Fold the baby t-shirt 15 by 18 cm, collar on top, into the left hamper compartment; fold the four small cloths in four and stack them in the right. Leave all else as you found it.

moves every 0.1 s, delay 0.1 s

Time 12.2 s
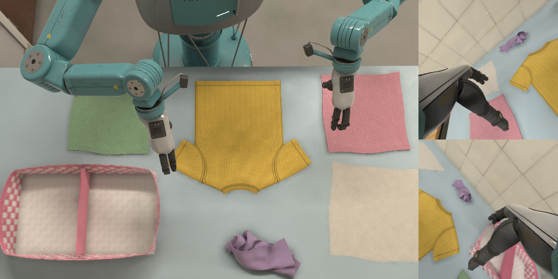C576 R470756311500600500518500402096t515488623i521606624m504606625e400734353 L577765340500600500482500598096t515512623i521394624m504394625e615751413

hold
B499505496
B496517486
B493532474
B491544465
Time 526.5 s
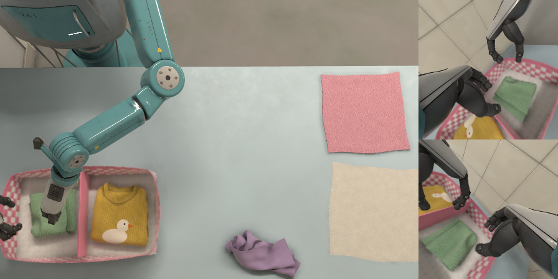C576 R370775270516599503537497407045t515517624i521576625m504577625e304731345 L399776281484599502535504593045t515483624i521423625m504423625e469744350

R508500510499489502500 L504502524500511498500
R511500512499487501500 L505503526500513498500e518500508
R512500513499486501500 L505503527500514498500
R515501513499485502500 L505503528499515498500
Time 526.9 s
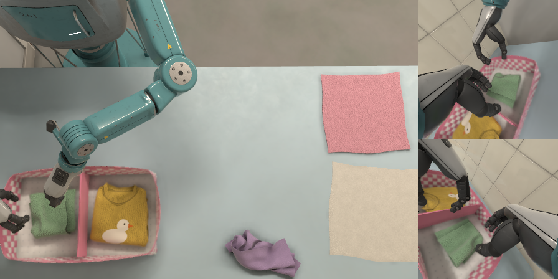C576 R373775274513599504551497414045t515517624i521576625m504577625e304732346 L401777291487599503550504587045t515483624i521423625m504423625e475745352

R516501514499485502500 L505504530499515498500
R518500514499484501500 L506505531499516499500
R519499515498484501500 L505505531499517499500
R519500515498483502500 L505505531499517498500
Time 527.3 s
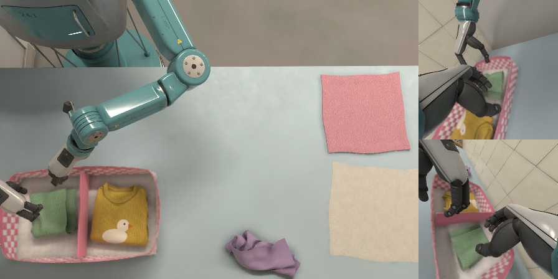C576 R380776280510599505570496428045t515517624i521576625m504577625e306733345 L403778304490599503568504573045t515483624i521423625m504423625e483747357

R520500515498483502500 L505505531499516498500
R521500515499483501500 L505506530499516498500
R521500515499483501500 L505506530499517499500
R520500514498484501500 L505505530499517499500
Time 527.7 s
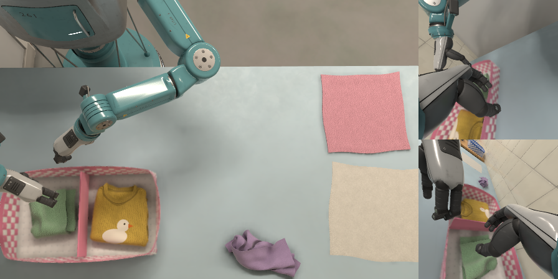C576 R389775287506600504586497448045t515517624i521576625m504577625e311734344 L405781317494600503584504554045t515483624i521423625m504423625e490748362

R520500514498484501500 L505505529499516498500
R520500514498485501500e516498497 L504505528499515498500
R520500513499485501500e516497498 L504505526499514499500
R518500512499486501500 L504505524499513499500e509497507
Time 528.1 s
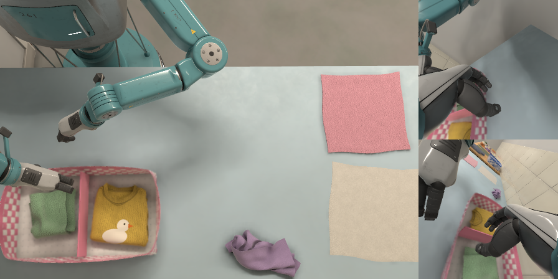C576 R397775292504600502595497470045t515517624i521576625m504577625e317734343 L407783329496600502594503533045t515483624i521423625m504423625e495748367

R517501511499487501500 L504505522499513499500
R515500510498489501500 L503504519499511499500
R513500509499491501500 L502504517499510499500
R511500507499492501500 L502503514500508499500
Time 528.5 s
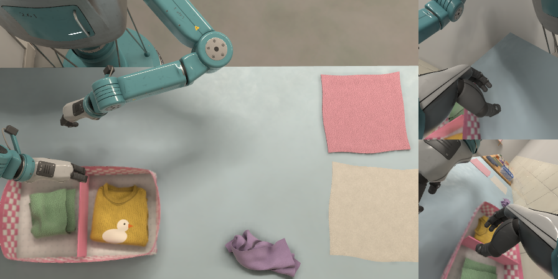C576 R405776297502600501599498489045t515517624i521576625m504577625e326734343 L409785339498600500599502514045t515483624i521423625m504423625e498748370

R509500505499493500500 L502502512500507499500
R506500504500495500500 L501502508500505500500
R504500503 L501501505
R502500501500499500500 L501500502500501500500
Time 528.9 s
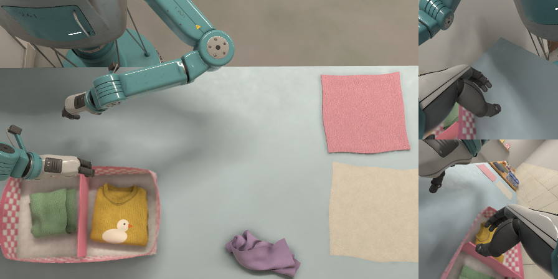C576 R408776299501600501600499497045t515517624i521576625m504577625e329734343 L410786343498600500600502506045t515483624i521423625m504423625e499748371

L500500501
hold
hold
hold
B500503500
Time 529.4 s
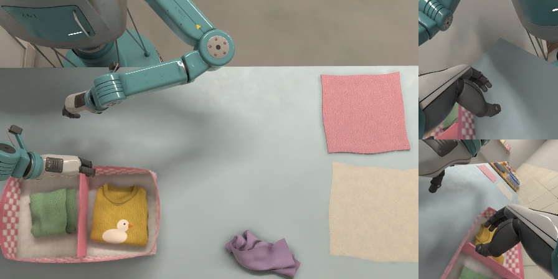C576 R408776299502600500600498497045t515517624i521576625m504577625e329734343 L410786343498600500600502506045t515483624i521423625m504423625e499748371

B499508500
B498513500
B497519500
B497525500
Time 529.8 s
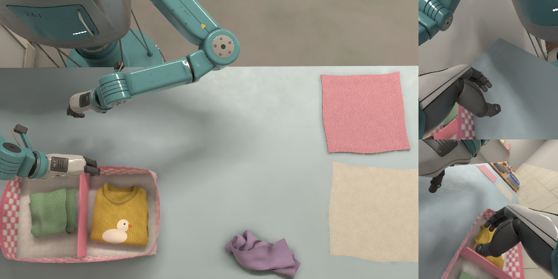C576 R413776300502600500600498497045t515517624i521576625m504577625e335734344 L415786344498600500600502506045t515483624i521423625m504423625e505748372

B496530500
B496534500
B495539500
B494543500
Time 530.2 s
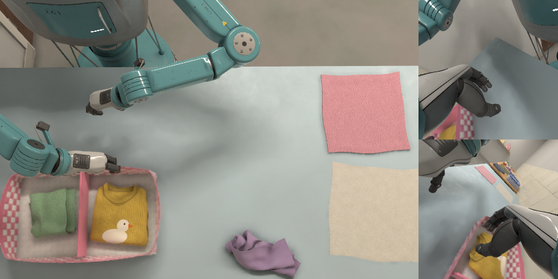C576 R426776302502600500600498497045t515517624i521576625m504577625e345734345 L428786346498600500600502506045t515483624i521423625m504423625e515748373

B494548500
B493552500
B493555500
B493558500
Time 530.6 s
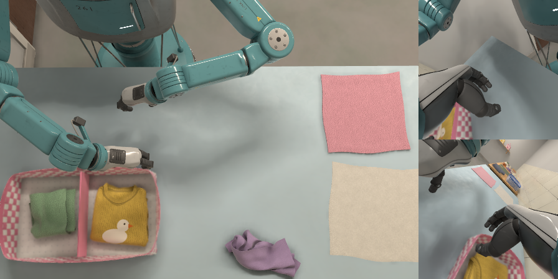C576 R452776305502600500600498497045t515517624i521576625m504577625e373734349 L454786349498600500600502506045t515483624i521423625m504423625e543748377

B492561500
B491564500
B491567500
B491568500
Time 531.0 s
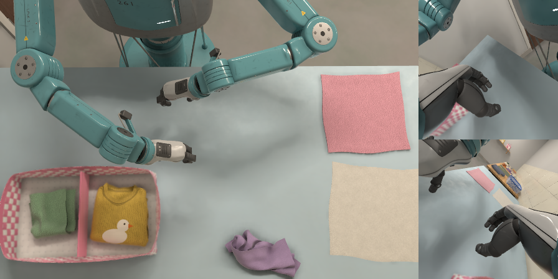C576 R480776309502600500600498497045t515517624i521576625m504577625e402734353 L482786353498600500600502506045t515483624i521423625m504423625e572748381

B491569500
B491570500
B491571500
B491571500
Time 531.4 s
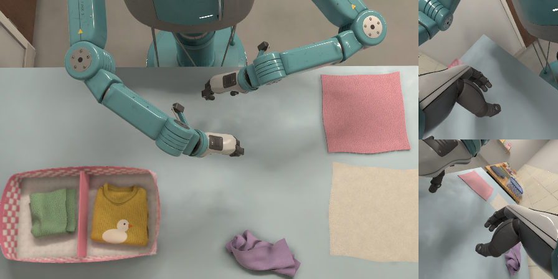C576 R508776313502600500600498497045t515517624i521576625m504577625e425734356 L510786357498600500600502506045t515483624i521423625m504423625e595748384

B491570500
B491569500
B491569500
B491567500
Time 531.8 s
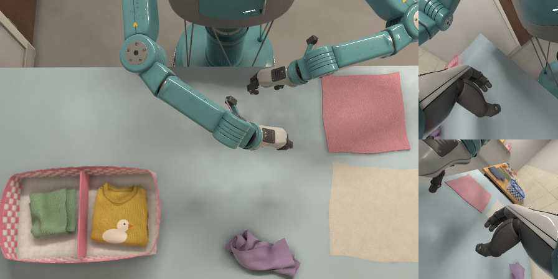C576 R544776318502600500600498497045t515517624i521576625m504577625e465734361 L546786362498600500600502506045t515483624i521423625m504423625e635748390

B492565500
B492562500
B492559500
B493556500
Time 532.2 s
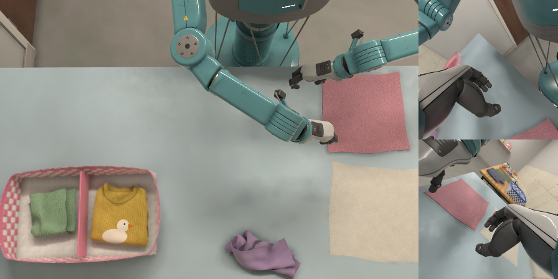C576 R569776321501600500600499497045t515517624i521576625m504577625e487734364 L571786365498600500600502506045t515483624i521423625m504423625e657748393

B493553500
B494549500
B494545500
B495540500
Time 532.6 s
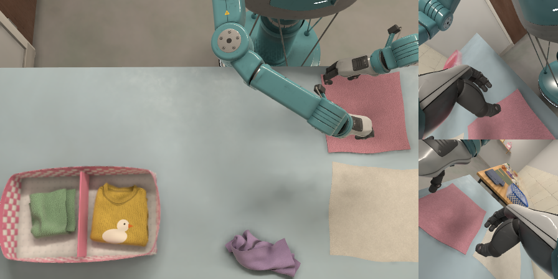C576 R595776325501600500600499497045t515517624i521576625m504577625e516734368 L596786369498600500600502506045t515483624i521423625m504423625e686748397

B495535500
B496531500
B497526500
B497521500
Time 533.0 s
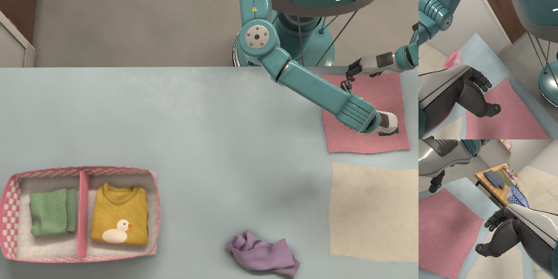C576 R609776327501600500600499497045t515517624i521576625m504577625e530734370 L611786371498600500600502506045t515483624i521423625m504423625e700748399

B498515500
B499509500
B499504500
hold
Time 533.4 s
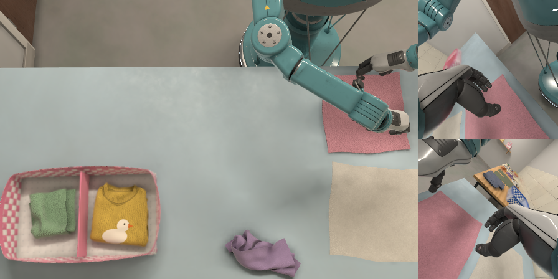C576 R613776327501600500600499497045t515517624i521576625m504577625e535734371 L615786371498600500600502506045t515483624i521423625m504423625e705748399

hold
hold
hold
R501503500 L501502500
R502507500 L501504500
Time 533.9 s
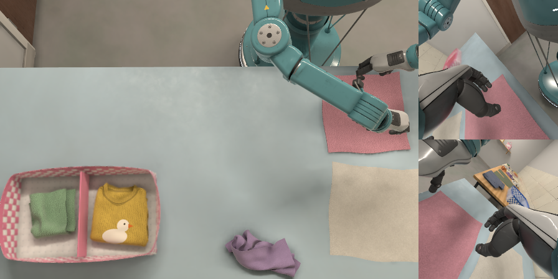C576 R613776327502600500600499497045t515517624i521576625m504577625e534734371 L615786371498600500600502506045t515483624i521423625m504423625e705748399

R503512499500499500500 L502508500500501500500
R504517498 L502511501
R505521498500499500500 L503513501500501500500
R506524499 L503515501500502500500
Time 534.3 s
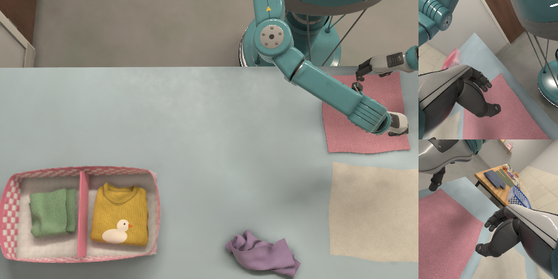C576 R614781327501600501600499498045t515517624i521576625m504577625e537736372 L616789372498600500600502505045t515483624i521423625m504423625e705749400

R507526499500499500500e511508503 L503517501
R507527499499498500500e512505503 L503517501500501500500
R505527498e513504502 L503517501500501500500
R505526498500499500500e514505505 L503517501
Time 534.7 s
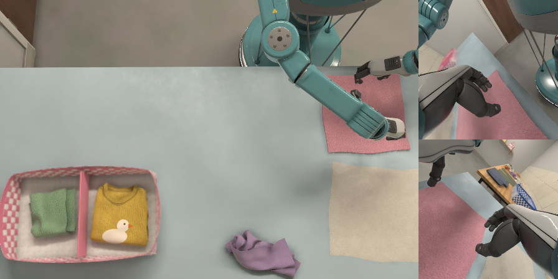C576 R617793326501600500600499500045t515517624i521576625m504577625e543740373 L617797372498600500600502503045t515483624i521423625m504423625e706752403

R503523498e513507504 L502516500500501500500
R502520499e510508504 L501514500
R501518500e508508504 L500513500
R501515500e507507504 L500512500
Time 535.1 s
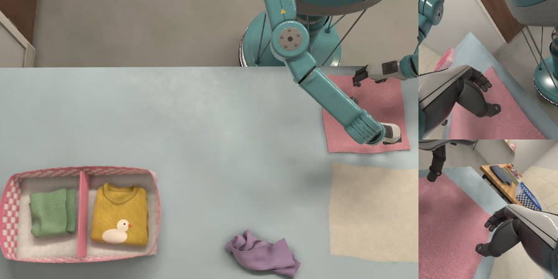C576 R618801326501600501600499501045t515517624i521576625m504577625e547742375 L618803372498600500600502502045t515483624i521423625m504423625e705754404

R501512500e506505503 L500510500
R500509500e504503503 L500508500
R499505500
hold
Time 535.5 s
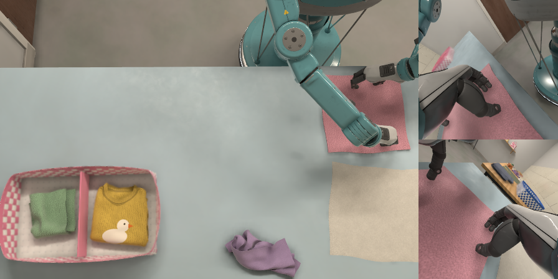C576 R619807326501600500600499501045t515517624i521576625m504577625e550745376 L618807372498600500600502501045t515483624i521423625m504423625e705756405

hold
hold
L500500500
hold
R500499500
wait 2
